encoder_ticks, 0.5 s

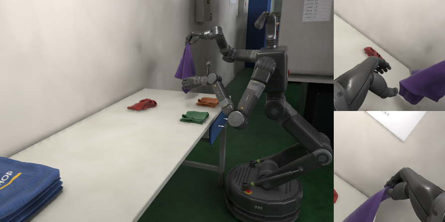R joints 91 22 -51 106 24 -85 51, 596 -44 1197, 66 12 -74, 73 12 67, 0, tips 15 42 124, 22 52 126, 3 47 125, -13 47 122, -28 49 109. L joints 23 26 -19 131 12 -61 101, 521 116 972, 54 -78 -31, -82 -57 0, 60, tips 15 -9 125, 21 -84 126, 4 -84 125, -13 -85 121, -28 -86 109. Torso joints 228. Base. Camera -92 1843 1405, 39 -86 -33, -91 -41 -3
3082,2299,1466,3255,2321,1084,2633,0,15,42,124,22,52,126,3,47,125,-13,47,122,-28,49,109,2311,2346,1835,3538,2189,1350,3195,60,15,-9,125,21,-84,126,4,-84,125,-13,-85,121,-28,-86,109,228,0,0,2048

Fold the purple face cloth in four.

3137,2252,1436,3201,2327,973,2622,0,21,81,100,18,25,112,6,35,118,-13,47,122,-28,50,109,2311,2347,1835,3538,2189,1350,3195,60,15,-9,124,21,-84,126,4,-85,125,-13,-85,121,-28,-86,109,228,0,0,2048
